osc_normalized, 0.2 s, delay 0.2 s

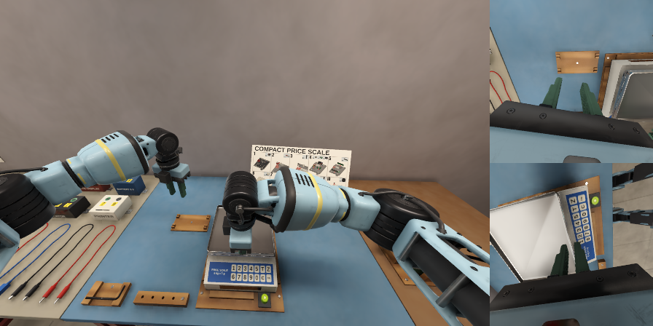R 373 17 156, 4 -1 -100, -100 1 -4, 13. L 559 265 177, -1 0 -100, -26 -97 0, 36. Base. Camera 117 3 602, 84 3 -55, 3 -100 0

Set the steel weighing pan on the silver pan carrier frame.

[-0.128, -0.122, 0.189, 0.000, 0.000, 0.000, 0.77, 0.000, 0.000, 0.000, 0.000, 0.000, 0.000, 0.35, 0.000, 0.000, 0.000]
